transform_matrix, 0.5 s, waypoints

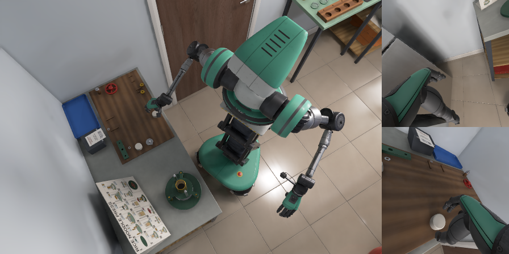R 266 -514 61, -1 0 -100, 44 -90 0, 60, tips 15 9 124, 24 84 125, 6 84 125, -10 40 66, -22 39 60. L 226 441 121, -1 -1 -100, -98 -18 1, 96, tips 15 12 123, 21 -101 126, 4 -106 126, -13 -107 122, -28 -104 102. Base. Camera 629 234 1609, -26 -29 -92, -66 75 -5
right matrix: 0.896 0.444 -0.007 0.266 0.444 -0.896 -0.003 -0.514 -0.007 0.000 -1.000 0.061; gripper: 0.060; thumb: 0.015 0.009 0.124; index: 0.024 0.084 0.125; middle: 0.006 0.084 0.125; ring: -0.010 0.040 0.066; little: -0.022 0.039 0.060
left matrix: 0.180 -0.984 -0.014 0.226 -0.984 -0.180 -0.007 0.441 0.004 0.015 -1.000 0.121; gripper: 0.096; thumb: 0.015 0.012 0.123; index: 0.021 -0.101 0.126; middle: 0.004 -0.106 0.126; ring: -0.013 -0.107 0.122; little: -0.028 -0.104 0.102
base: 0.000 0.000 0.000

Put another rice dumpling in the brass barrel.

right matrix: 0.896 0.444 -0.006 0.265 0.444 -0.896 -0.003 -0.515 -0.007 0.000 -1.000 0.035; gripper: 0.049; thumb: 0.015 0.015 0.124; index: 0.023 0.080 0.125; middle: 0.006 0.082 0.125; ring: -0.010 0.041 0.065; little: -0.021 0.039 0.059
left index: 0.021 -0.105 0.125
